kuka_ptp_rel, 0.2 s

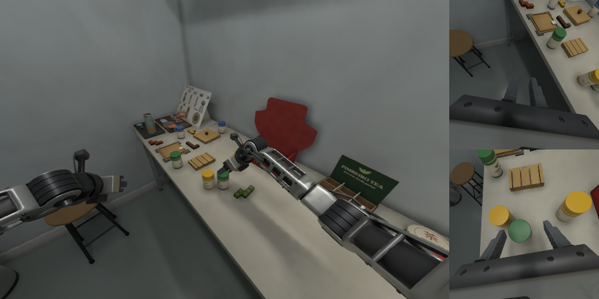R joints 48 17 -40 72 -134 65 -10, 625 -86 921, 48 39 -79, 63 -78 0, 78. L joints 49 67 -62 115 -144 58 56, 522 301 975, 70 1 -71, 1 -100 0, 22. Torso joints 468. Base. Camera 128 -11 1359, 82 -10 -56, -13 -99 0

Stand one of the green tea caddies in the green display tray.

R: PTP_REL {A1 -1.47, A2 -0.08, A3 -0.74, A4 -0.53, A5 1.21, A6 -1.65, A7 -2.76}
